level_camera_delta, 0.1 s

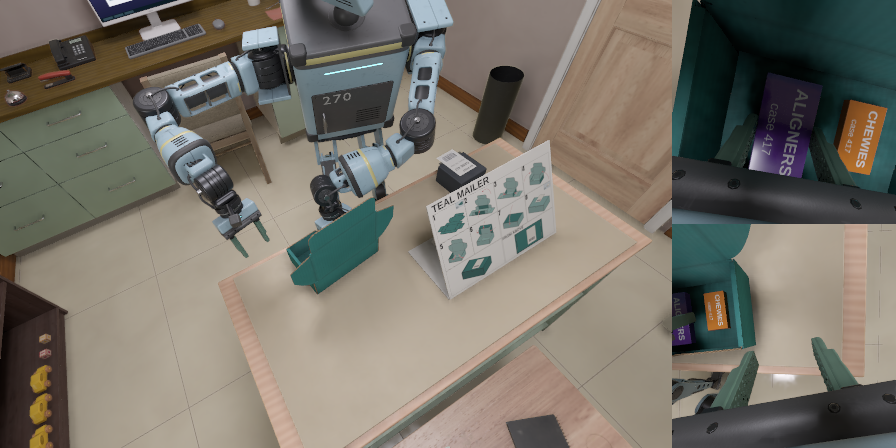R -300 748 510, 26 93 -28, -74 0 -68, 61. L -61 881 587, 20 95 -25, -80 1 -60, 57. Base. Camera 917, -8 79 60, 100 10 0

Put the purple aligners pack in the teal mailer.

R500500500 L500506500500500500497 B500500500
